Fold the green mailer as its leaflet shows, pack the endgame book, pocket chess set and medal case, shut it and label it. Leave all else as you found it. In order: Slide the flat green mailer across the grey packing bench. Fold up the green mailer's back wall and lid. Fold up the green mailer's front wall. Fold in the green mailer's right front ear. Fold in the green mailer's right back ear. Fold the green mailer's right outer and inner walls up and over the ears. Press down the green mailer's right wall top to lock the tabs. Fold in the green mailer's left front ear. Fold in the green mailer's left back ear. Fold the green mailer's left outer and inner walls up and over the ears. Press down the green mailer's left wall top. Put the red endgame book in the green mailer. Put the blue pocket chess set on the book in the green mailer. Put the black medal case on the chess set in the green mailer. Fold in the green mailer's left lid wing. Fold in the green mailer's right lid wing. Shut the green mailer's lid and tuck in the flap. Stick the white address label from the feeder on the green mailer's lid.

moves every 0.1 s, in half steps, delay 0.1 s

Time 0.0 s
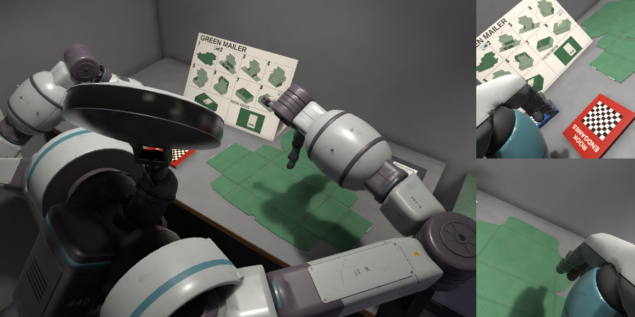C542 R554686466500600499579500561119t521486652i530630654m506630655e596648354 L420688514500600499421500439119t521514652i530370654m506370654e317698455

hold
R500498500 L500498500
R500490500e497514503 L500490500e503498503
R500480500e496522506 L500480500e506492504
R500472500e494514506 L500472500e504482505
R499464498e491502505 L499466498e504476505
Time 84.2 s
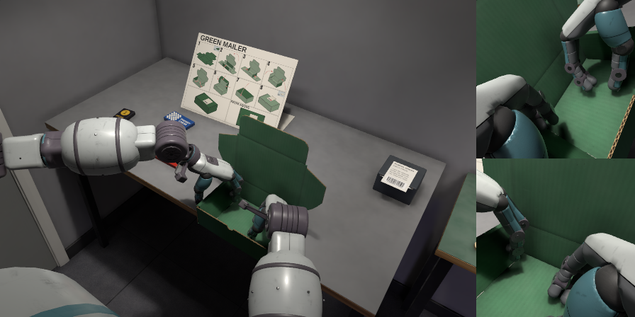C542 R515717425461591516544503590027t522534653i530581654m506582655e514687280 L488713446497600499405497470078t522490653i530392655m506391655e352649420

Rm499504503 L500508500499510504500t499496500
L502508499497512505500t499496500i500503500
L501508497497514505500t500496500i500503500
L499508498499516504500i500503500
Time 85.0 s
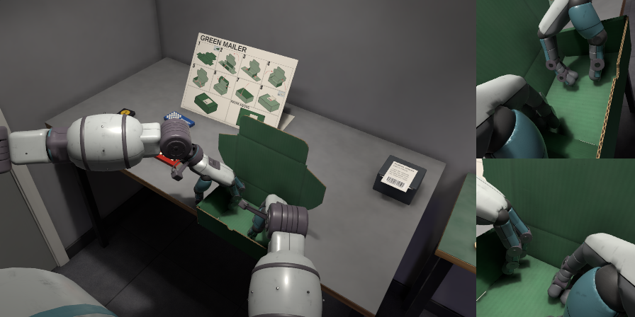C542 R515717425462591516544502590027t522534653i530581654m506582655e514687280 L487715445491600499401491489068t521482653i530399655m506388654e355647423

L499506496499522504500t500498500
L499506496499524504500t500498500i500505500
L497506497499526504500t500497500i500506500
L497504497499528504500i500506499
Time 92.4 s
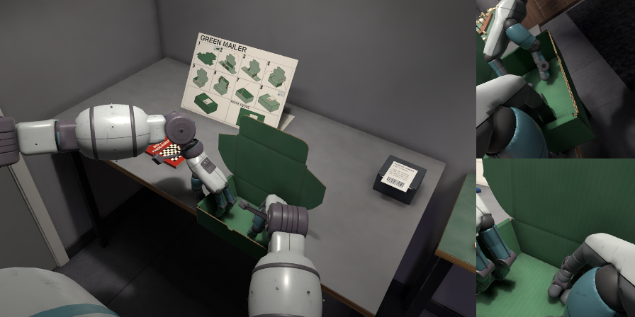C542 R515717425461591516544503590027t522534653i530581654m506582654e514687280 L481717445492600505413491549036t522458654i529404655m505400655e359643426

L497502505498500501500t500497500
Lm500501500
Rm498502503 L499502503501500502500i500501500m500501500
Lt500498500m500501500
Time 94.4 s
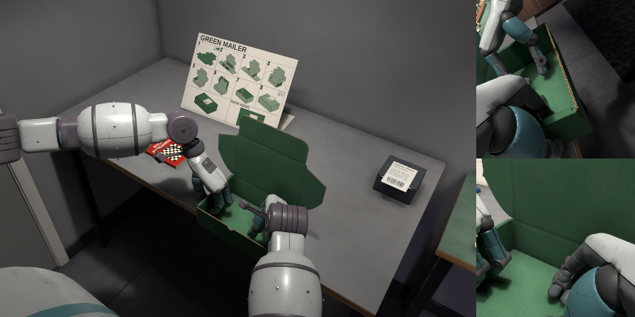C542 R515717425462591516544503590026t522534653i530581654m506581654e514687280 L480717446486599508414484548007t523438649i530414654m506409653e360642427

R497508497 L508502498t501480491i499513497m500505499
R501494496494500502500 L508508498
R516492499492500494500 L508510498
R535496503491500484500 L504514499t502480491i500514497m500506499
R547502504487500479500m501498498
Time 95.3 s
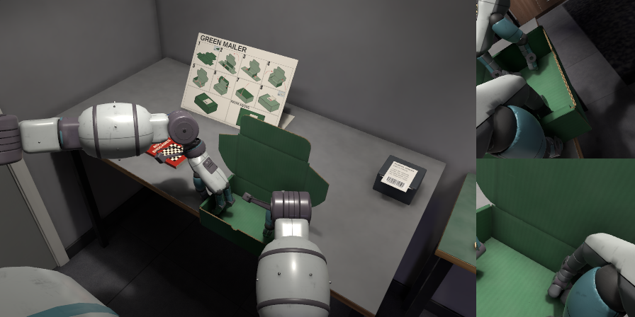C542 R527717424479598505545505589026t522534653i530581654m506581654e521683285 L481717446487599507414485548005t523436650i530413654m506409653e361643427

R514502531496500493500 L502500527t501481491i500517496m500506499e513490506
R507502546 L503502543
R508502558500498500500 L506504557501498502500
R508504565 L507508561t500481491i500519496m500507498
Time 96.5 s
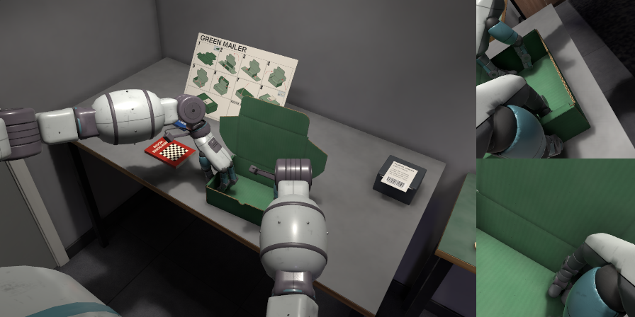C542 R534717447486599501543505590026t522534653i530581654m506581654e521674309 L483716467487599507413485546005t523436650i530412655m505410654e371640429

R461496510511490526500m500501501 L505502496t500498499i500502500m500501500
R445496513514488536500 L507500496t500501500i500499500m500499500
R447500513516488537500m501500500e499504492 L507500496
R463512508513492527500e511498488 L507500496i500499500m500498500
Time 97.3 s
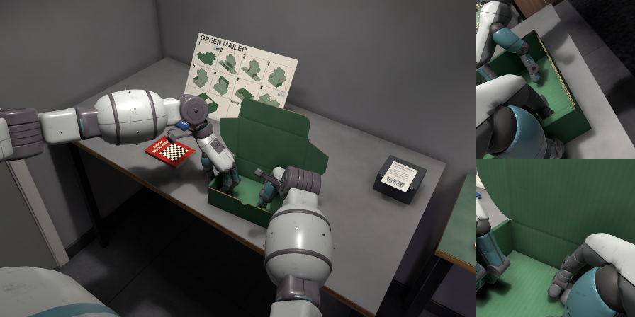C542 R522718451459591510533504594026t522534653i530581654m506580653e521675307 L485716466486599507413485546012t523441651i530409655m506407654e373640429

Rm499501502 L508498498i500501500m500501500
L508498498i500502500m500503500
L508492498499498498500t500496498i500503500m500503500
Rm499502502 L506468506494496487500t500494498i500503500m500503500
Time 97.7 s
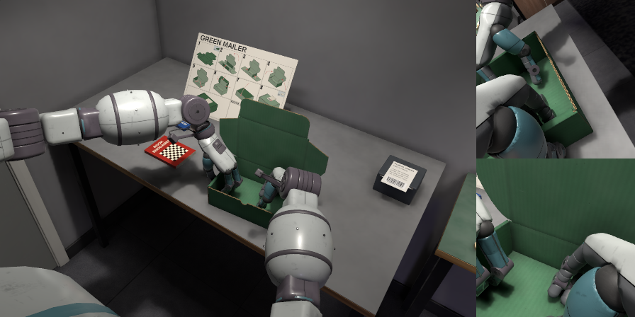C542 R521718451459591511533504594026t522534653i530581654m506580653e521675307 L487716466486599507413484546017t523445652i530408655m506407654e374640429

Rm499503503 L505442515488492475500t500492498i500503500m500503500
L502428520486490469500t500491497i500503500m500503500e456496500
Rm500504503 L504432518486490469500t500491497i500503500m500503500e460500498
Rm500505503 L512444511487490473500t500491497i500503500m500503500e473504496
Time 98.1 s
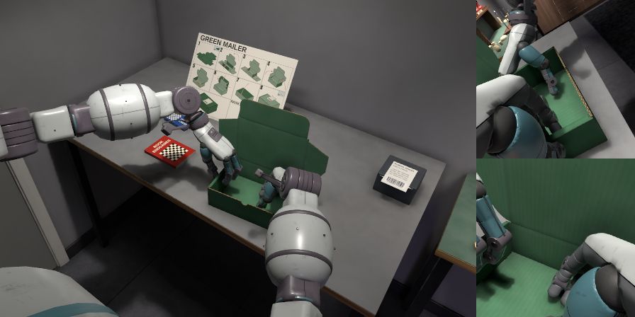C542 R521717451459591511533504594025t522534653i530581654m505579654e521675307 L488706467500600500410500543013t523445652i530412655m506411654e368640429

Rm500505503 L521460501489494480500t500496498i500503500
Rm500505503 L529476493494496487500t499511502i500503500m500502500
Rm500506503 L533492485t499519504i500503500
L522502489t499522504i500503500m500502501
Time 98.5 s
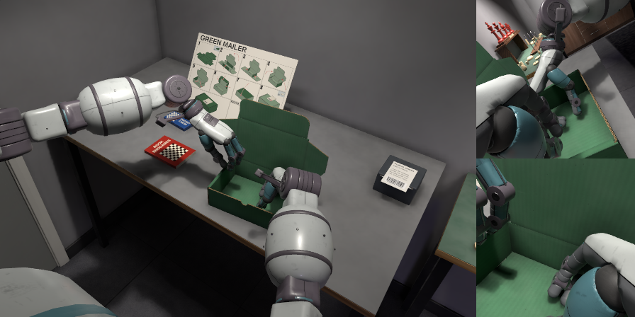C542 R522717451459591511533504594026t522534653i530581654m506580654e521675307 L493696467516599493409517537004t522439649i530416655m506414654e365641428

L510498497t500518502m500502501
Rm499507503 Lt500512501m500503501
Lm500503500
L501502502
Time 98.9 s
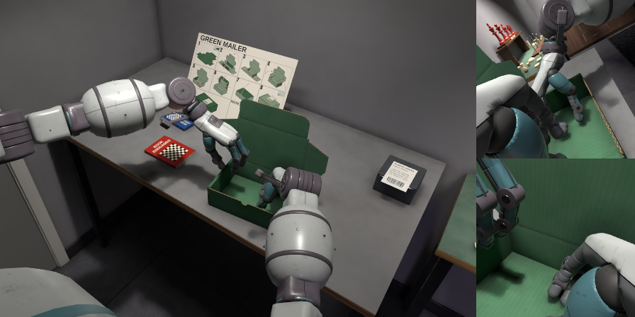C542 R522717451459591511533504594026t522534653i530581654m506580654e521675307 L495696466516598493409518537025t522462653i530418655m506416655e367641428

Rm500508503
L503506501500498500500
L499512498500494500500
L499516496500494500500
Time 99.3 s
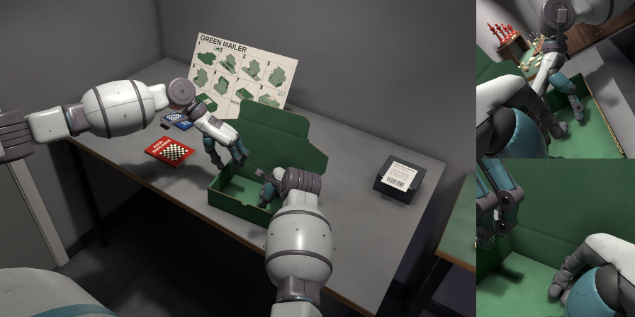C542 R522717451459591511533504594026t522534653i530581654m506580654e521675307 L496697465517598493408518536026t521465653i530418655m506418655e366642428

Rm499509504 L500518500
L501516502
L501518502
L501518502
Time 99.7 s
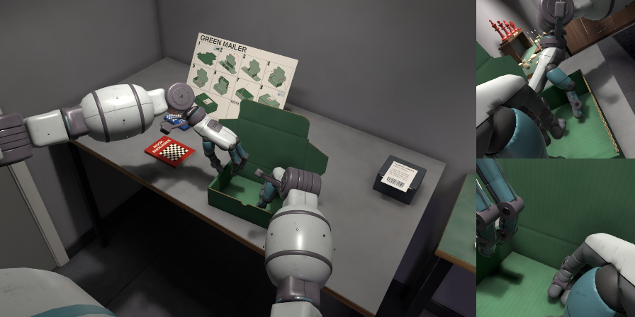C542 R521717451459591511533504594026t522534653i530581654m506581654e521675307 L495699465517598494408518534025t522464653i530419655m506418655e366643427

Lt499502500
Rm500509503
L503516501500500500500t499504501
hold
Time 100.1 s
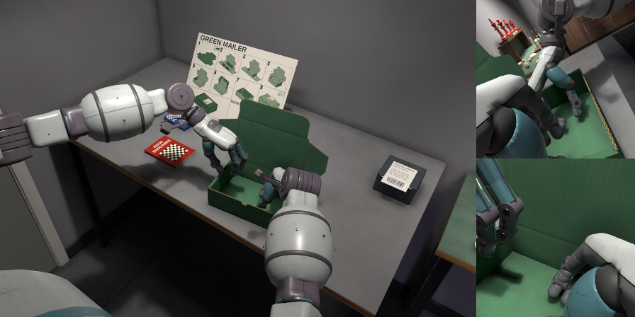C542 R521717451459591511533504594026t522534653i530581654m506581654e521675307 L495700465516599494408517534024t522463652i530419655m506418655e366643427

hold
Rm499509504 L503518501t499505501
L503520501
Rm499508504 L504522501
L504524501t499505502
Lt499505502
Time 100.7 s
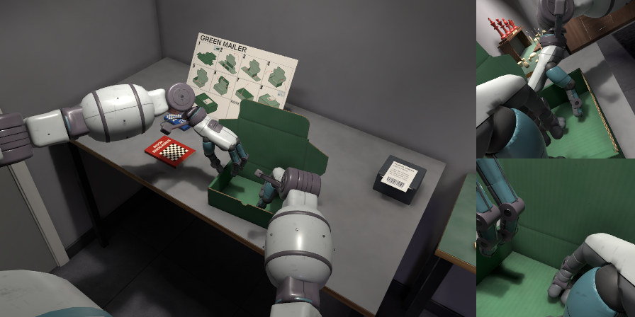C542 R521717450459591511533504594027t522534653i530581654m506582654e521675307 L495700465516599495407517534025t522464653i530419655m506418655e366643427

Rm500508504 L503526501t499505502
Lt499506501
hold
L503524501
L503508501t499506501
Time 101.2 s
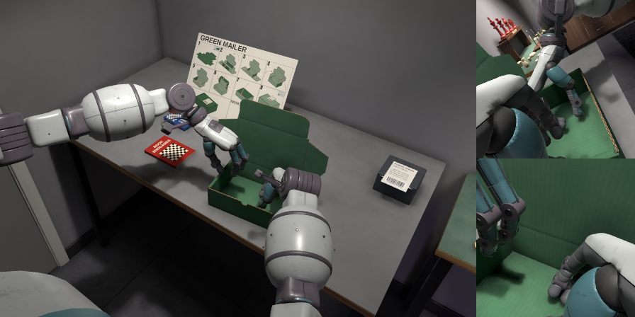C542 R521717450460591511534504594027t522534653i530581654m506582655e521675307 L495700465515599495407516534026t521464653i530418655m506418655e366643427

L503494501t499506501
Rm500508503 L506490500
L508490499t501499500
L506504498t501496500
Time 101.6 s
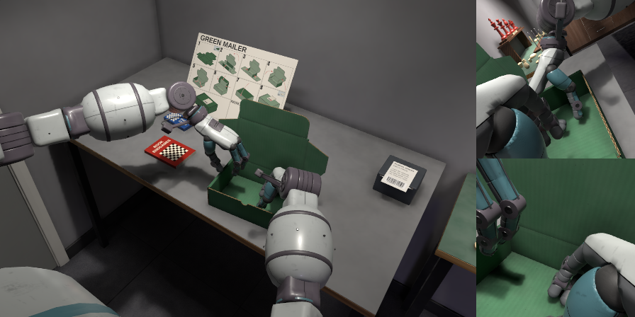C542 R522717451459591511534504594026t522534653i530581654m506580654e521675307 L496698465516599494407517534031t520470654i530419655m506418655e366643427

L503518501t501496499
Rm499510503 L501524502
L501522502
L500524500t499499500
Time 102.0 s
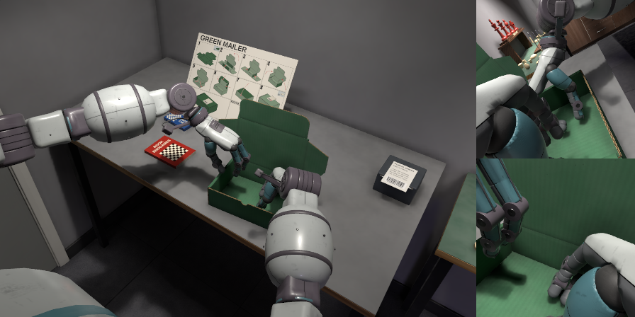C542 R521717451459591511533504594027t522534653i530581654m506581655e521675307 L497699465517598495408517534027t522466653i530419655m506418655e367643427

Rm499509503
hold
Rm500508503
Rm500507503
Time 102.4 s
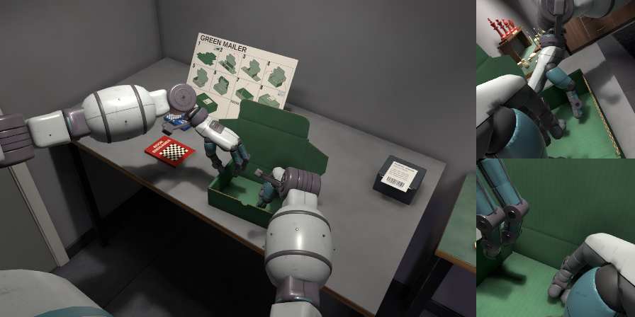C542 R521717451459591511533504594027t522534653i530581654m505582655e521675307 L496700464516599495407517534026t521464653i530419655m506418655e367643427

Lt499501501
hold
Lt499502501
R500506500t499497500i500504500m499511503 L503514501t499505501i500497500m500497500e498500501
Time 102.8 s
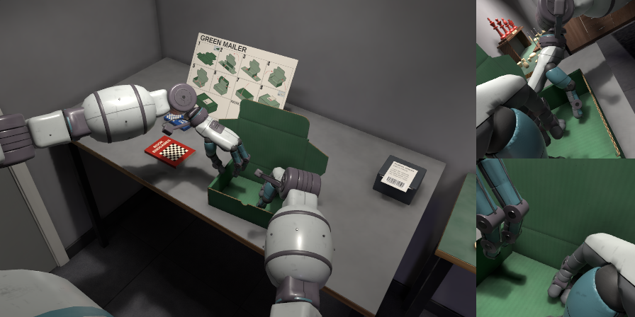C542 R521717451459591511533504594027t522534653i530581654m506582655e521675307 L496700464516599495407517534026t521464653i530419655m506418655e367643427

R499484498498498501500t499493500i500507500m499515502 L503498501t500510501i500494500m500494500
R499452496t500490500i500510500m500519501 L496482501t500515501i500491500m500491500
R501412489497496497500t500489500i500511500m500514499 L481464500t500519500i500489500m500489500
R500390473496496495500t500489500i500511500m501504498 L461454496t500513499i500489500m500489500
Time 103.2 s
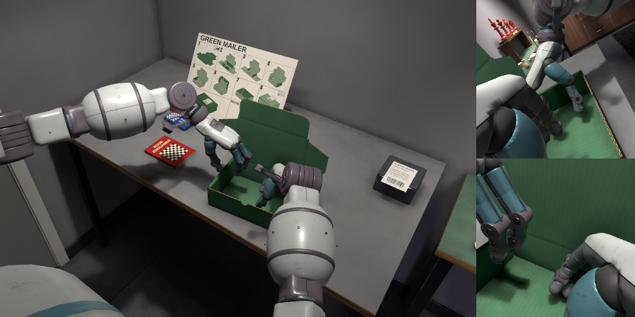C542 R521710450459591510533504594047t521527653i530589654m505599656e522675306 L496697465516599494408517534043t521475654i530411655m506411655e366642428

R500394454496496493500m500498498 L439464492t500509499i500489500m500489500
R509420432494496489500 L425478495498502501500t500507500i500489500m500489500
R522458407496498487500 L418482506501504502500t500508500i500489500m500489500
R531490387496500487500m500499500 L416490519501506504500t500510500i500488500m500488500e439474499
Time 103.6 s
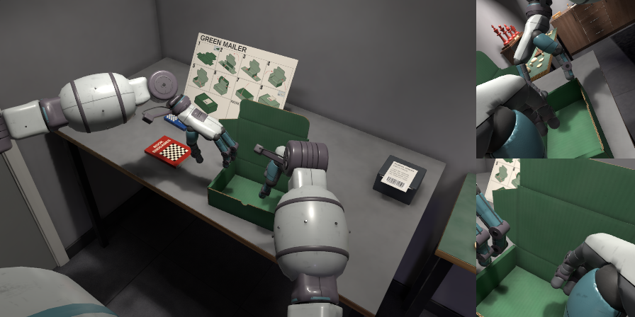C542 R523689439467594508531503595060t521518653i530598654m506599654e530671302 L483689464517598495408517535070t521488653i530398655m506397655e354639428

R533506374493502485500 L416502531500510506500t500511500i500489500m500489500
R533504374493502485500 L417506542502512508500t500512500i500489500m500489500
R533506374493502485500 L414512547503512510500t500512500i500489500m500489500
R533508376493502485500 L415516550503514510500t501511499m500489499
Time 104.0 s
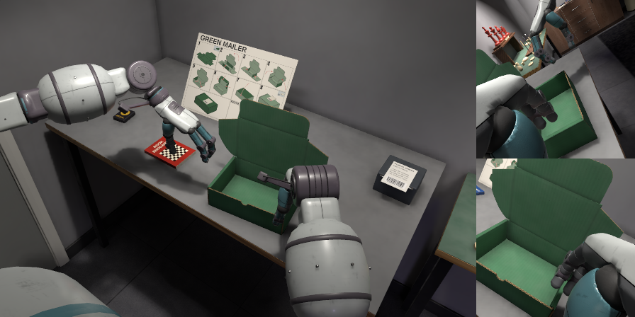C542 R530689413478597506533502594060t521518653i530598654m506599654e537672279 L465688471512599496410513541097t521501654i530383655m506383655e343634427

R533506376493500485500 L416514552503514510500t501510499i500493500m500488500
R531506374493500485500 L417516550503514510500t501507499i500494499e487478506
R533504374493502485500 L417514550503512510500i500494499m500495500
R533506374493502483500 L417514550503512510500
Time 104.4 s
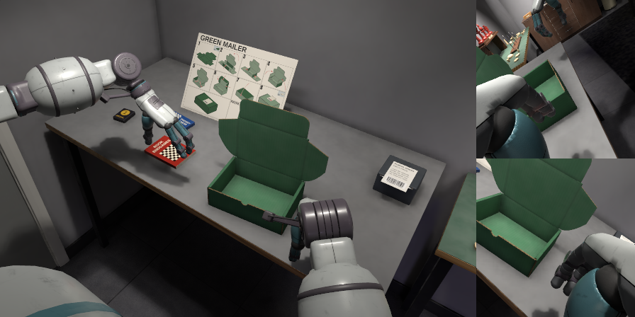C542 R538689387489599503534501594060t521517653i530598654m506598654e543669254 L447691482507600498414507550119t522513652i530373655m505370655e339630428

R533506374494502483500 L417516548504514511500
R527504395496502487500 L429514542503512510500
R514504441 L461508523
R505504482 L488506508501502504500
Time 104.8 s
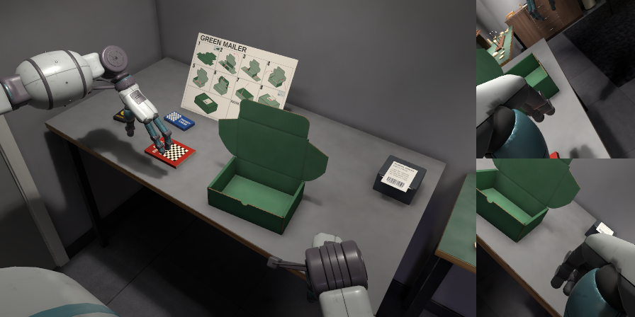C542 R544689364500600501536499593060t521517653i530598654m506598654e546659228 L431693491501600500418501558119t522513652i530371654m505370654e337628429

hold
hold
hold
hold
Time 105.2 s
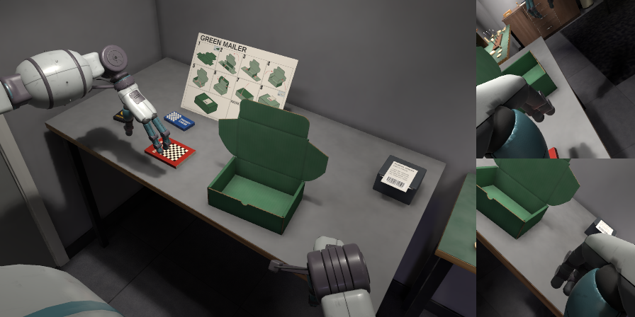C542 R545690363500600500536500593060t521517653i530598654m506598654e546658226 L430693492500600500418500558119t522513652i530370654m505370654e337627429

L499500496
R501502497 L499500496
hold
hold
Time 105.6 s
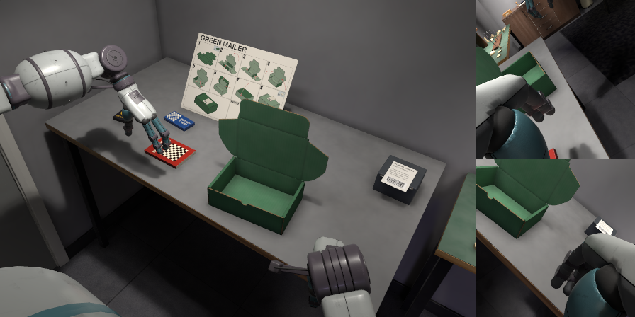C542 R545690363500600500536500593060t521517653i530598654m506598654e546657226 L430693491500600500418500558119t522513652i530370654m505370654e337627429

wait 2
Lt499503499i500496498m500499499
Lt499512495i500486493m500492495
Lt497521488i500477485m500481488
Lt500526481i500472479m500479484
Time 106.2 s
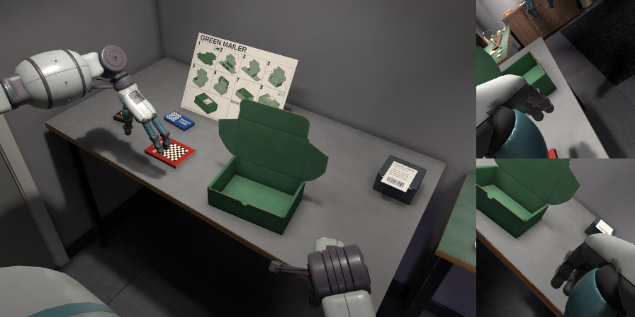C542 R545690363500600500536500593060t521517653i530598654m506598654e546657226 L430693492500600500418500558119t521520650i530363650m505366652e337627429

Lt499520485i500484486m500480484
Lt501510490i500491490m500489490
Lt501504495m500491493
hold
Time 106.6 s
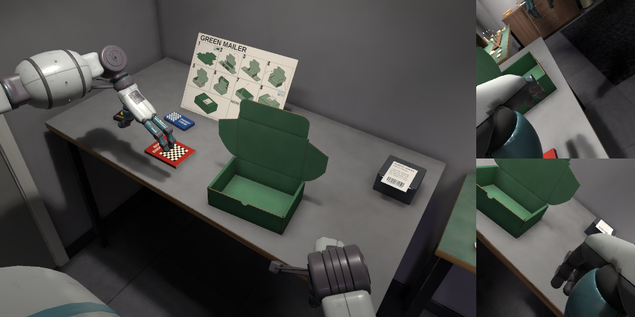C542 R545690363500600500536500593060t521517653i530598654m506598654e546657226 L430693492500600500418500558119t521543633i530342632m505343635e337627429

hold
hold
B508500500
B523500499
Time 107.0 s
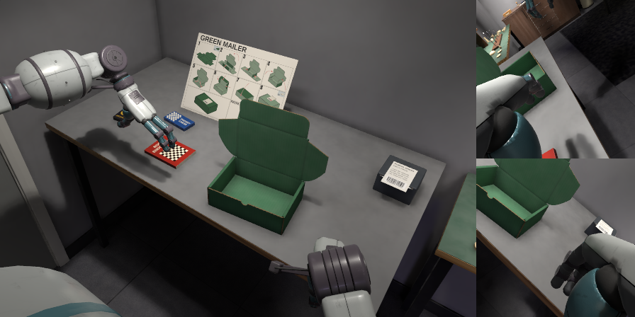C542 R545690363500600500536500593060t521517653i530598654m506598654e546657226 L430693492500600500418500558119t522544631i530341631m505339632e337627429

L503504503 B538500499
B546500498
B544500499
B532500499
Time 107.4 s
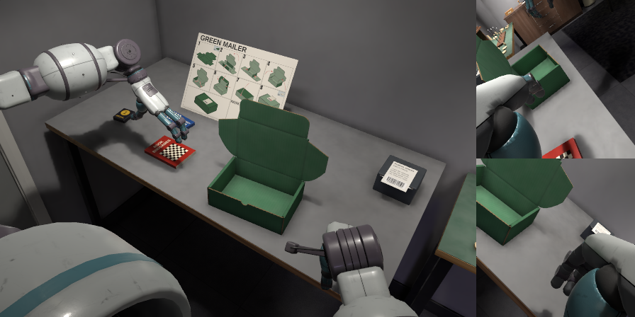C542 R555690375500600500536500593060t521517653i530598654m506598654e553657236 L440694504500600500419500558119t522544631i530341631m505339632e345627439

B514500500
hold
hold
hold
